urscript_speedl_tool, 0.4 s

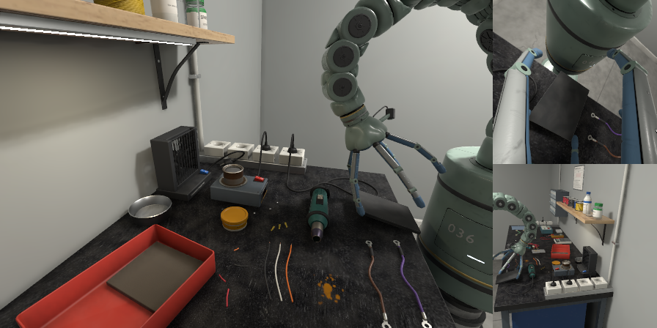R 366 300 534, 54 83 -17, -53 17 -83, 182, tips 0 -105 189, 100 -32 189, 62 85 188, -62 85 189, -100 -33 189. Camera 386, 0 40 92, 100 1 0

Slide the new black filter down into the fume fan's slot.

speedl(in_tool([0.028, -0.010, -0.048, -0.20, -0.66, 0.00]), a=5)
rq_move(0)
set_thumb([0.000, 0.000, 0.000])
set_index([0.000, 0.000, 0.000])
set_middle([0.000, 0.000, 0.000])
set_ring([0.000, 0.000, 0.000])
set_little([0.000, 0.000, 0.000])
